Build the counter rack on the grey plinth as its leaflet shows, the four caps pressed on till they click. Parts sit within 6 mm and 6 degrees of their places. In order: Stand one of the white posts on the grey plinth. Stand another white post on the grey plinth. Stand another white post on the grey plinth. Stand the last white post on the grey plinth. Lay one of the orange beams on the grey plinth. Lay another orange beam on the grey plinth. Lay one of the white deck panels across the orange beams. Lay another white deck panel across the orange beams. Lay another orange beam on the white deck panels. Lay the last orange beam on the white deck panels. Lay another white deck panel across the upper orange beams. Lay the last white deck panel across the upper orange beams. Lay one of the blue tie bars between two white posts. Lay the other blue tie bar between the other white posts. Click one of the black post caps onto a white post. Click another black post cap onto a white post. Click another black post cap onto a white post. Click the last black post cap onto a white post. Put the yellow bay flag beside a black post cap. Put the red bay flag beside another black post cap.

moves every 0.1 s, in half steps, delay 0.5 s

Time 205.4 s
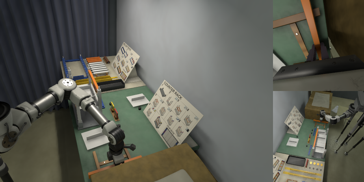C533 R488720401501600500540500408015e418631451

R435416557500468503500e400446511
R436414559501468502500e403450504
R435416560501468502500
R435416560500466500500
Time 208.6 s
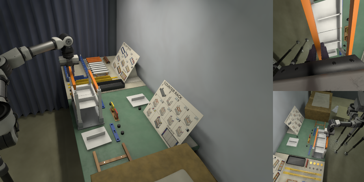C533 R405646513500600501592500540015e345603446

R500506500
R500510500
R501512502
R500512503
R500512500
R500512500
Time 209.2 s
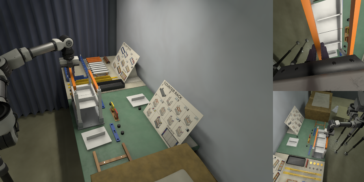C533 R405648513500600502592499539015e345604446

R500512500
R500512500
R499512498
R499512498
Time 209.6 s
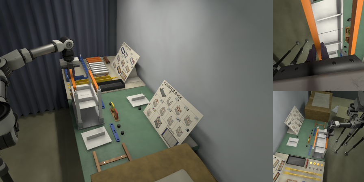C533 R405650513500600502592499539015e344605446

R500510500
R500510500
R500510500
R500512500
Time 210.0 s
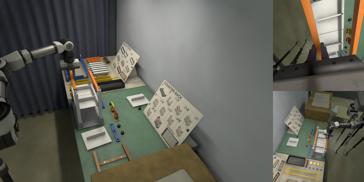C533 R405652513500600502592499539015e344606446

R500512500
R500512500
R500510500
R500510500
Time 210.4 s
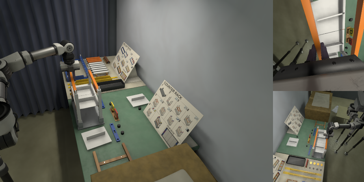C533 R405655513500600502592499539015e344607446

R500512500
R499512498
R499512498
R500510500
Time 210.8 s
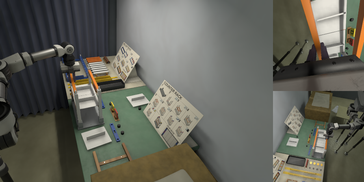C533 R405657513500600502592499539015e343608446

R500512500
R500512500
R500510500
hold
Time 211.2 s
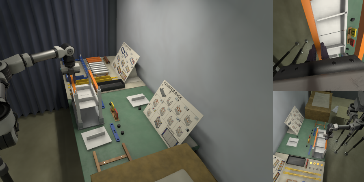C533 R405660513500600502592499539015e343609447

hold
hold
R500502500503500500512
hold
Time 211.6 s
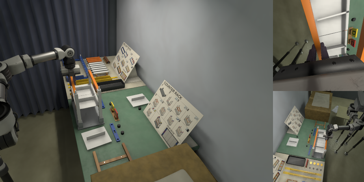C533 R405662513500600501592499540015e342611447

hold
hold
hold
hold
R500500500500500500500
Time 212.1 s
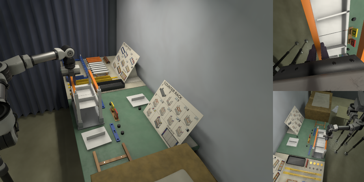C533 R405662513500600501592499540015e343611447

hold
R501500502
hold
hold
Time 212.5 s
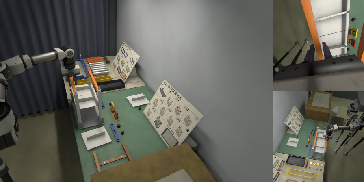C533 R405663513500600502592499540027e342611447

hold
R508466494500504500500
R520438486500510500500
R550436470500522500500
R574462453498534501500
R592476446498542501500
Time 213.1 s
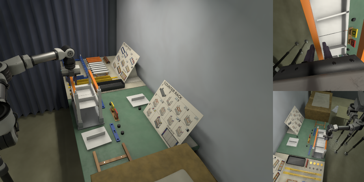C533 R405663513500600502592499540027e342611447

R591482441497542500500
R586490442499542498500
R579500442499542498500
R568518443500542500500
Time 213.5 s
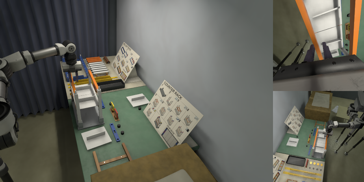C533 R411653509500600502595499530027e345606447

R556534441498542501500
R542552441498542501500
R533566443499542498500
R526580443499542498500
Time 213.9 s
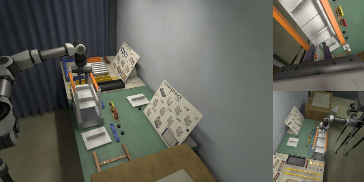C533 R429650498500600501600500501027e352604449

R520588442499542498500
R519590440500542500500
R518590441500542500500
R519588440500542500500
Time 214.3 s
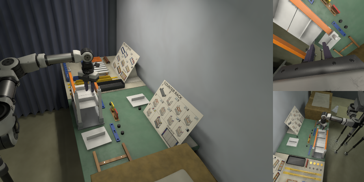C533 R440658486500600501596501472027e356607451

R518588441499542498500e509554509
R519590440499542498500
R519590443499542498500
R518590449500538500500
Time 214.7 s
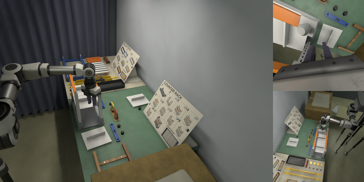C533 R444678473500600501582500442027e356617454

R514586456500532500500
R508572470500520500500
R502550486
R500526497
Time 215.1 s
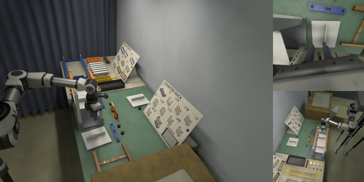C533 R448694463500600500564500423027e358625455

hold
hold
R500500500
R500500500500502500500
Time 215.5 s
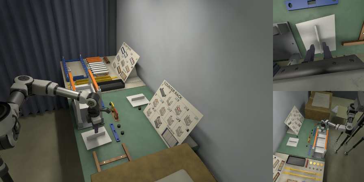C533 R450710455500600500548500412027e362634456

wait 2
R500526500502500499500
R501550502
R502558499
R500542500
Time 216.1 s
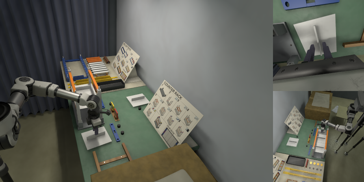C533 R450712455500600500548500412027e362635456

R500522500
hold
R500502500
R500500500500500500473
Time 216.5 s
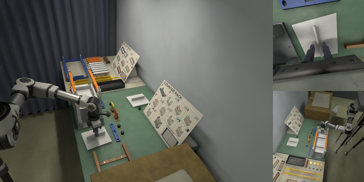C533 R450716455501600501548500412027e362637456

hold
hold
hold
hold
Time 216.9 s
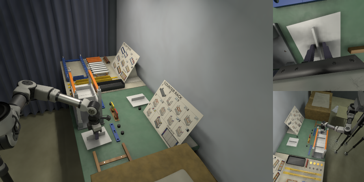C533 R450722455501600501548500412027e363640456

hold
hold
hold
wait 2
R500468497
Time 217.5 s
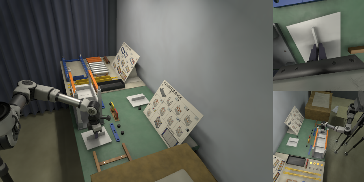C533 R450722455500600501548501412006e363640456

R500434490
R502410467e496458501
R503408444500502500500e496462501
R502410430
R502414426
R502416423
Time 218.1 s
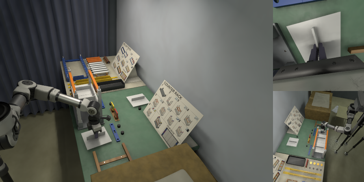C533 R450721455500600501548501412006e363639456

R504416422498502501500
R505416423
R503416424500502500500
R503416424500502500500
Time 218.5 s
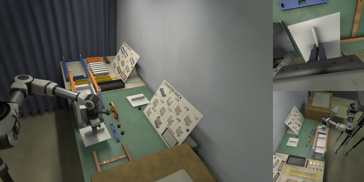C533 R451701444501600501547501412006e362628456

R502416423
R505416423
R503416424
R505414423498502501500
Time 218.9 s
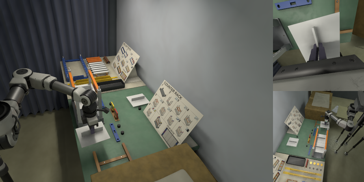C533 R451686430501600501546501411005e365622457

R504416422
R505416423500502500500
R504420429
R504428439
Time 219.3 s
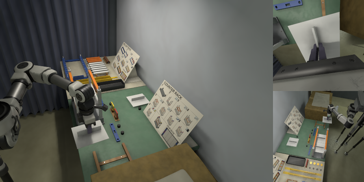C533 R452667413501600501545501411005e373609456

R505444451e534468486
R504468471
R502488489498502501500
hold
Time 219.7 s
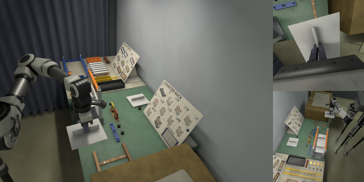C533 R453653399501600501544501410005e380600453

hold
hold
hold
B500502500
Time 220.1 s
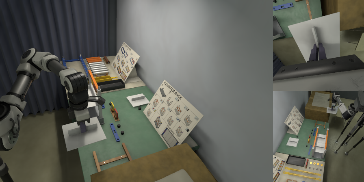C533 R453641389501600501544501410005e387593450

B501504500
B502507500
B502510500
B502512500
B503514500
B503516500
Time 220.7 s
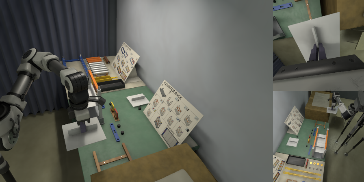C533 R453641389500600501543500410005e387593450

B504519500
B504521500
B505524501
B505526501
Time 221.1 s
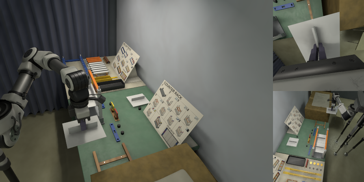C533 R453641393500600501543500410005e387593454

B505528500
B506529500
B506531500
B507533501
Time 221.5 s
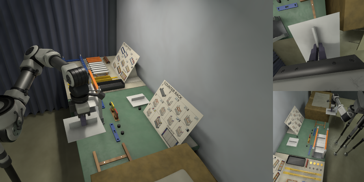C533 R451641400500600501543500410005e386593461

B507535500
B507537500
B507539500
B508540501
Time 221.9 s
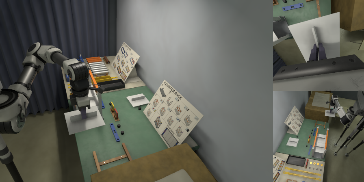C533 R449641411500600501543500410005e383593472

B508542501
B509543500
B509544500
B509545500
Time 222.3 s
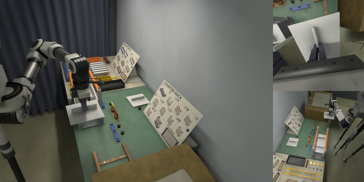C533 R447641425500600501543500410005e381593486

B509546501
B509547501
B509548501
B510549500
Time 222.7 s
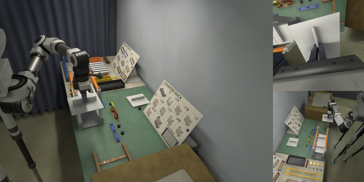C533 R443641442500600501544500410005e377593503

B510550500
B510550500
B510550501
B510550501
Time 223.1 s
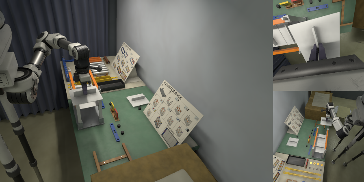C533 R440641460500600501544500410005e374593521

B510551501
B510551500
B510551500
B510550500
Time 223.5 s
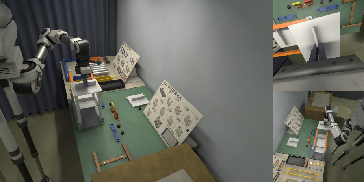C533 R435641483500600500544500410005e369593546

B510549501
B509549501
B509549501
B509548500
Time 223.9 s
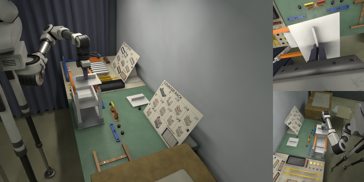C533 R431641503500600500544500410005e365593567

B510547500
B509546500
B509545500
B509544501
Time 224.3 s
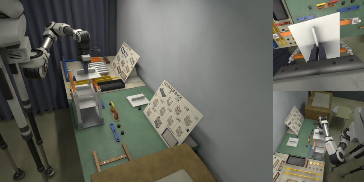C533 R428641521500600500544500410005e361593581

B509543501
B508542501
B508540500
B507538500
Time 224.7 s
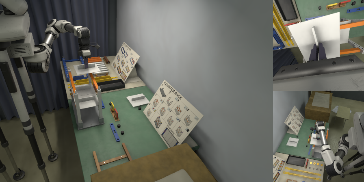C533 R424641540500600501544500410005e358593601

B507536500
B507535500
B507533500
B506531500
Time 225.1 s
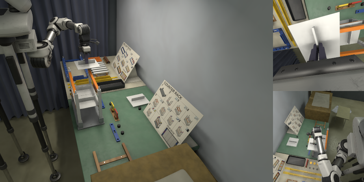C533 R420641560500600500544500410005e353593622

B505529501
B505527501
B505525500
B505523500
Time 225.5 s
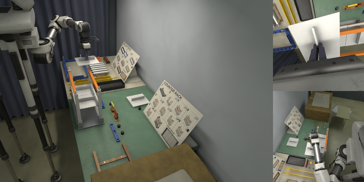C533 R417641574500600501544500410005e350593636

B504521500
B504518500
B503516500
B503514500
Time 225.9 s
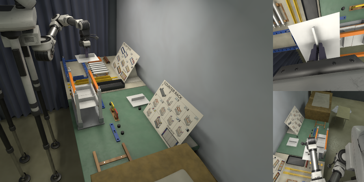C533 R415641586500600500545500410005e348593647

B502512500
B502509500
B501506500
B501503500
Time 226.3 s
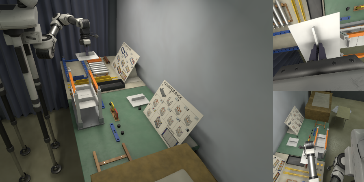C533 R413641593500600500544500410005e347593653

hold
hold
R501498494
R502498467e538512503
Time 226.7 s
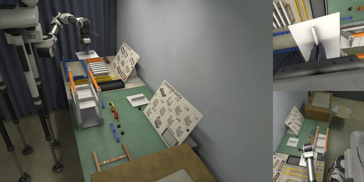C533 R412641598500600500544500410005e346593658

R500500434500502500500e568508496
R502502406500504500500e597506489
R503500393e612500475
R504498387499502498500e626510468
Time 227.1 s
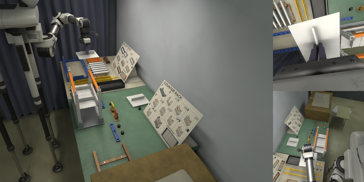C533 R412641598500600501544500410005e346593659

R504498387499504498500e622500454
R504500387e622500441
R504500387e614494430
R504500387498502501500e616506422
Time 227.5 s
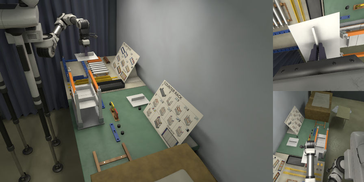C533 R413642587500600501544501410005e357594658

R505502392499504498500e603502416
R505512402499504498500e595518419
R503526417e576520430
R501534448e548522457
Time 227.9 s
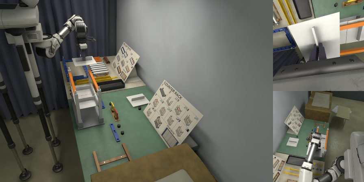C533 R413641562501600501542500409005e388594645

R500532478e520512483
R499520498e503508500
hold
hold
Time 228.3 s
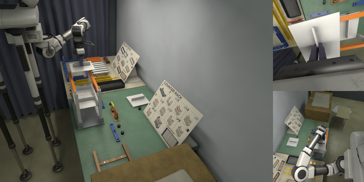C533 R414642543502600500540500408005e403595632

hold
hold
R500502500
R500506500
